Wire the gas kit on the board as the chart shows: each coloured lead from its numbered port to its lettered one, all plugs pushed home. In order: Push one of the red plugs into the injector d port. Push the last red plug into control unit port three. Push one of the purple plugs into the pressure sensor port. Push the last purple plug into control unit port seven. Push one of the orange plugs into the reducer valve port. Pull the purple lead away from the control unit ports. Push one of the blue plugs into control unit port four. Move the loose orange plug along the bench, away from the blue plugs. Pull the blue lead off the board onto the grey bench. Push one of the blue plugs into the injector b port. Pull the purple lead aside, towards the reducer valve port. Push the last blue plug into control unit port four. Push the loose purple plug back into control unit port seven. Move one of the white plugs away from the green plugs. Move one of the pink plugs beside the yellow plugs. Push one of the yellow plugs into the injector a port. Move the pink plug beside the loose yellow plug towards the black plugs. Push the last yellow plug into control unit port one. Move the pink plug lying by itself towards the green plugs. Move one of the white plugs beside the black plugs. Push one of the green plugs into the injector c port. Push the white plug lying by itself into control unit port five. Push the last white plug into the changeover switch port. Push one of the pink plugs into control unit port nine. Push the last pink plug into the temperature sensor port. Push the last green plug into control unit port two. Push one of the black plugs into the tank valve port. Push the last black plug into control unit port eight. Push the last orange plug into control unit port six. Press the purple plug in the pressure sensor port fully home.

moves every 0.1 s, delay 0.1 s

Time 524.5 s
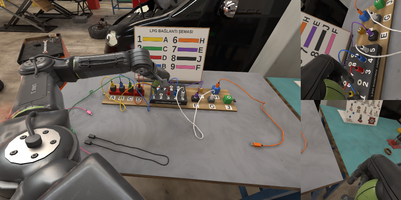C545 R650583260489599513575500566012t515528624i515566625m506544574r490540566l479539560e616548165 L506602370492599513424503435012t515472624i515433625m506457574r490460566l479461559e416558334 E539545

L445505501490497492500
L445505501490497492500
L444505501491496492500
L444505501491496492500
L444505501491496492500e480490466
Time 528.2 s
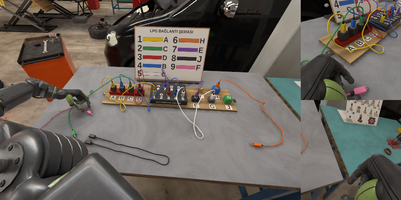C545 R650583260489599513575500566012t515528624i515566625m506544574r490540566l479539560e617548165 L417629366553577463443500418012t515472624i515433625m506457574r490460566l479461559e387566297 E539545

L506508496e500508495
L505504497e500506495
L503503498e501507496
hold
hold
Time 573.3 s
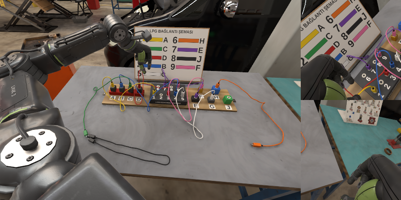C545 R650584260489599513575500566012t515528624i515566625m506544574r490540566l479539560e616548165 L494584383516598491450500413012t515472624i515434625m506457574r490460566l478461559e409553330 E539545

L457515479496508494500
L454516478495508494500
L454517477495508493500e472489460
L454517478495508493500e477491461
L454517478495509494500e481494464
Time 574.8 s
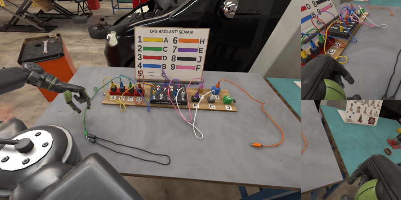C545 R650583260489599513575500566012t515528624i515566625m506544574r490540566l479539560e617548165 L425611348532582453417500444012t515472624i515434625m506457574r490460566l478461559e383549290 E539545

L494526494495506498500
L500526497497504499500
L502519498
L501510498
L500504499500500501500
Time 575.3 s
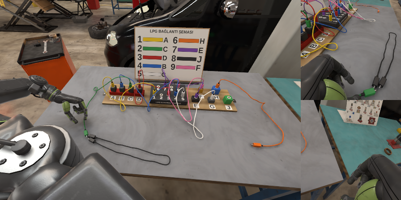C545 R650583260489599513575500566012t515528624i515566625m506544574r490540566l479539560e617548165 L421624344531577444412500453012t515472624i515434625m506457574r490460566l478461559e386552297 E539545

hold
L501499500
hold
L502501497
L505504491
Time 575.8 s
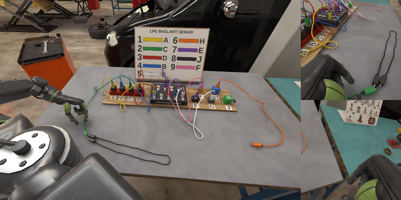C545 R650583260489599513575500566012t515528624i515566625m506544574r490540566l479539560e617548165 L421625344530577444412500453012t515472624i515434625m506457574r490460566l478461559e386553298 E539545

L507507487
L508508486500501500500
L507508488
L506508491
L504508493
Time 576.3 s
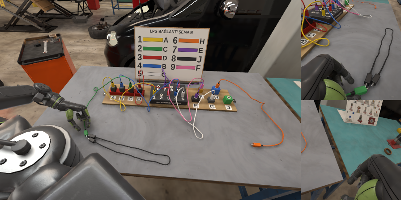C545 R650583260489599513575500566012t515528624i515566625m506544574r490540566l479539560e617548165 L424630337529577443412499453012t515472624i515434625m506457574r490460566l478461559e385552295 E539545

L504508493
L503506495
L502503497
L501501498
L501500499
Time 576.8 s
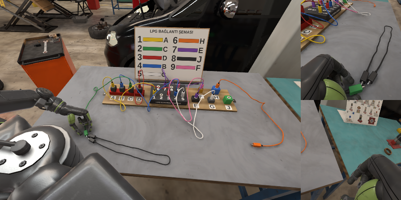C545 R650583260489599513575500566012t515528624i515566625m506544574r490540566l479539560e617548165 L426633335530577443412499453012t515472624i515434625m506457574r490460566l478461559e385553294 E539545

hold
Lt500495500i500504500
hold
hold
Lt500496500i500504500
Lt500496500i500504500
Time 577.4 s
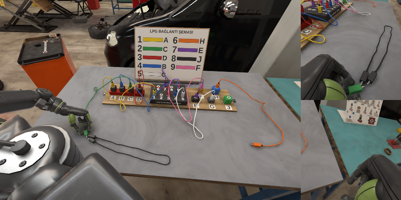C545 R650583260489599513575500566012t515528624i515566625m506544574r490540566l479539560e617548165 L426633335530577443412500453006t515468624i515437625m506457574r490460566l478461559e385553294 E539545

Lt500496500i500504500
Lt501496499i501504499
Lt502485494i503515494m500500498r500500498l501499499
Lt503474488i505525488m500500497r500500497l501499497
Lt503471486i505528486m500500497
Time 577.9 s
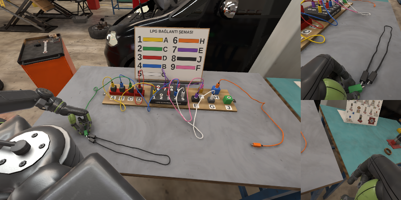C545 R650583260489599513575500566012t515528624i515566625m506544574r490540566l479539560e617548165 L426633335530577443412499453001t515465624i516440625m506457574r490460565l478461559e385553294 E539545

Lm500500497r500500497
Lm500500497r500500497l500500498
Lt503473488m500500497l500500498
Lm500500497r500500497l500499498
hold
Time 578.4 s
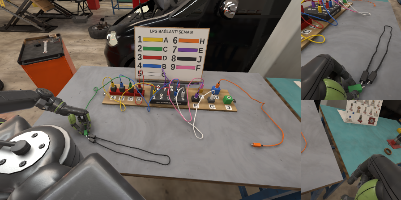C545 R650583260489599513575500566012t515528624i515566625m506544574r490540566l479539560e617548165 L426633335530577443412499453000t515464624i516441625m506457568r490460561l479460555e385553294 E539545

Lm500500497r500499497l500499498
hold
Lt504472488m500500497r500499498l500499498
L501500500
hold
L501499500t504472487m500499499r499499499l500500499
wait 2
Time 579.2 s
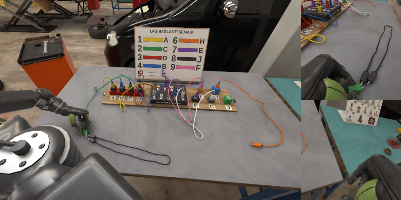C545 R650583260489599513575500566012t515528624i515566625m506544574r490540566l479539560e617548165 L426633335530577443412500453000t515464624i516441625m507456563r490458556l478458551e385553294 E539545

L503490499502501501500
L506481499504502502500
L511476500506504503500
L517475501508505504500
L524475502510506504500
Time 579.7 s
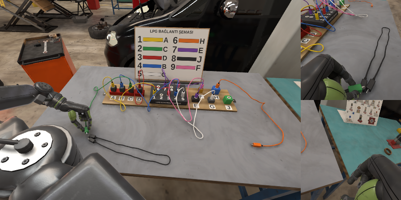C545 R650583260489599513575500566012t515528624i515566625m506544574r490540566l479539560e617548165 L429626335524582448410500457000t515464624i516441625m507455563r490458556l478458551e384550290 E539545

L529476504512507505500
L533478505513507505500
L536479505514507505500e500498499
L537480505514507504500
L537481506515507504500
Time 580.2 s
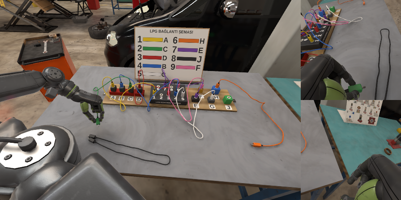C545 R650583260489599513575500566012t515528624i515566625m506544574r490540566l479539560e617548165 L446614338510594467405499469000t515464624i516441625m507455563r490458556l478458551e383546287 E539545

L536482506515508504500
L535484505515507503500
L535488505515507503500
L534491504515507503500
L533495504516507502500
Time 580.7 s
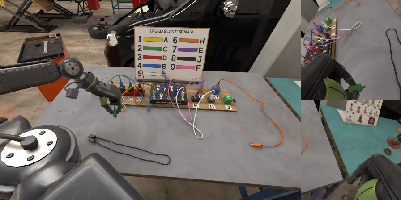C545 R650583260489599513575500566012t515528624i515566625m506544574r490540566l479539560e617548165 L464606342500600494402499483000t515464624i516441625m507455563r490458556l478458551e385545293 E539545

L532498505516506502500
L532500504516506501500
L532500504516506501500
L531501504516506501500
L531501504516506500500
